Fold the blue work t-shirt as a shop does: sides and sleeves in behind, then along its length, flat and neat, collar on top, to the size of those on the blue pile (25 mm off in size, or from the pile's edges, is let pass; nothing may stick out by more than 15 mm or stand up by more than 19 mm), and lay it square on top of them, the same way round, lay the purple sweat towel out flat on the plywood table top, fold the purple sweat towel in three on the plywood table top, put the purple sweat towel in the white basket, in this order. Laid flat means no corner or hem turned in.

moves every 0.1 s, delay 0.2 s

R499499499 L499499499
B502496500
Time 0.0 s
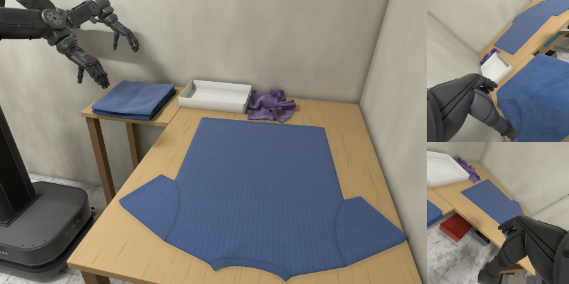C532 R403597488500600500597500476081t513490603i518589604m503590605r489590602l476588586e334536434 L402601597500600500403500524081t513510603i518411604m503411605r489410602l476412586e316579636

B508485500
R499500498 L499499498 B516470501
B522459501
B525453501
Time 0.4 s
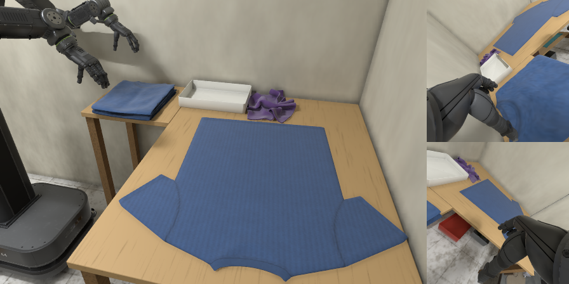C532 R404596485500600499597500476081t513490603i518589604m503590605r489590602l476588586e335536432 L403601595500600499403500524081t513510603i518411604m503411605r489410602l476412586e317579634

B525454500
B522461500
B515473500
B507487501
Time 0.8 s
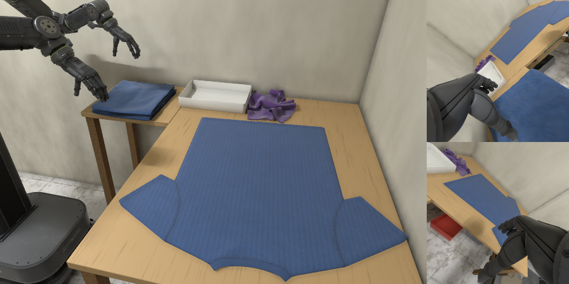C532 R410597461500600501597501476081t513490603i518589604m503590605r489590602l476588586e340536411 L409601571500600501403499524081t513510603i518411604m503411605r489410602l476412586e322579613

B505497501
B511500500
B520499500
B529498500
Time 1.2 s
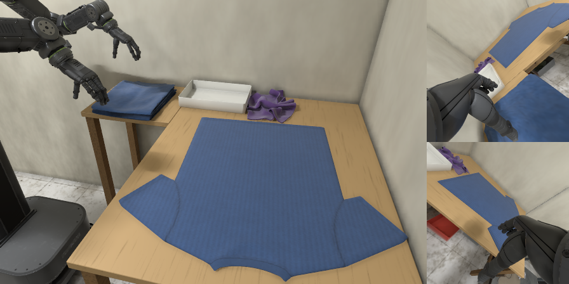C532 R412596457500600500597500476081t513490603i518589604m503590605r489590602l476588586e343536404 L410600567500600500403500524081t513510603i518411604m503411605r489410602l476412586e324579606

B536497500
B543497499
B549497500
B553497500
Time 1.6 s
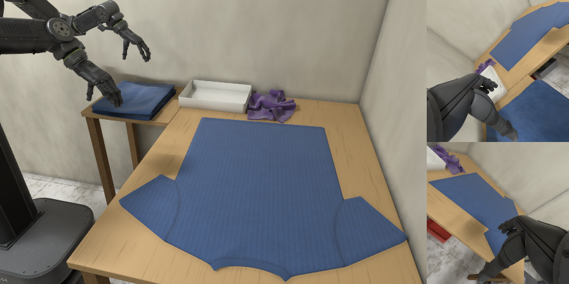C532 R425597453500600500597500476081t513490603i518589604m503590605r489590602l476588586e354536400 L423601562500600500403500524081t513510603i518411604m503411605r489410602l476412586e335579602

B555496500
B555496500
B555496500
B553496500
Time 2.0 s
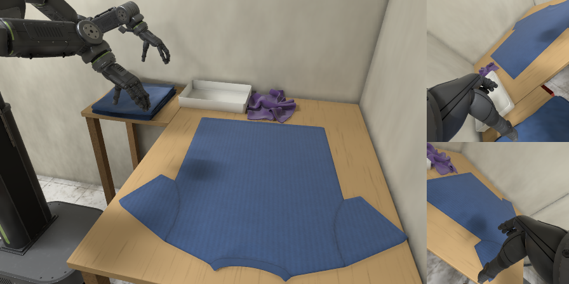C532 R446597446500600500597500476081t513490603i518589604m503590605r489590602l476588586e374536394 L445601556500600500403500524081t513510603i518411604m503411605r489410602l476412586e356579595

B550496500
B545497500
B540498500
B532498500
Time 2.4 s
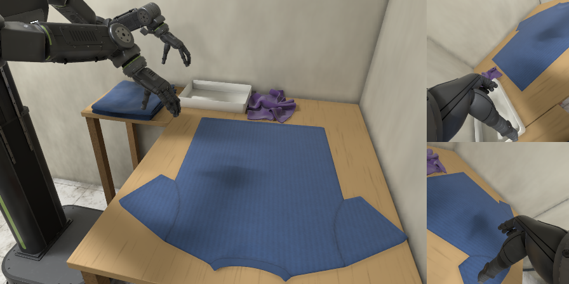C532 R467597439500600500597500476081t513490603i518589604m503590605r489590602l476588586e396536387 L466601549500600500403500524081t513510603i518411604m503411605r489410602l476412586e377579589

B524498500
B515499500
hold
hold
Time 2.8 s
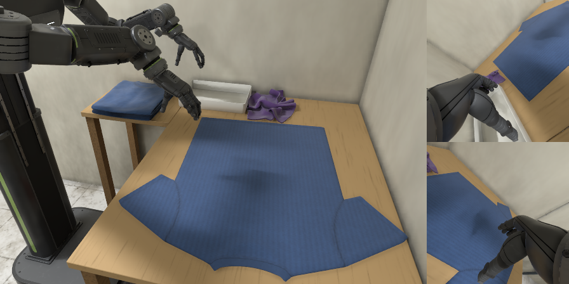C532 R480597436500600500597500476081t513490603i518589604m503590605r489590602l476588586e409536382 L478601545500600500403500524081t513510603i518411604m503411605r489410602l476412586e390579585

hold
R492501495t500501500i500499500m500499500r500499500l500499500 L502502496t500499500i500501500m500501500r500501500l500501500e507499499 B500500500
R488505489t500502501i500498501m500498500r500498500l500498501 L508505491t500498501i500502501m500503500r500503500l500502501e511497499
R481508484t500507502i500496501r500498500l500499501 L513508487t500492502i500504501e515494501
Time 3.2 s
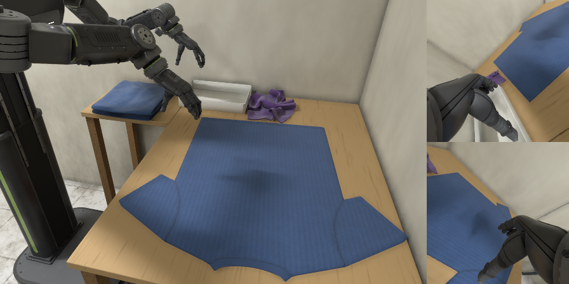C532 R479596436500600500597500476081t513490603i518589604m503590605r489590602l476588586e411536382 L478601545500600500403500524081t513510603i518411604m503411605r489410602l476412586e392579584

R475509481500499500500t500503501i500497501m500498500r500498500 L513510485500499500500t500497501r500502500e517493501
R469511479m500497500r500498500l500498501 L513512485m500502500r500502500l500502501e519492501
R467513477500499500500t500502500i500497500r500498500l500499500 L514514484500499499500t500499500i500503500m500503500r500503500l501500500e519495497
R466517476500499500500t500503500i500498500m500499500r500496500l500498501 L516517483500499499500t500496501m500501500r500504500l500503502e519501490
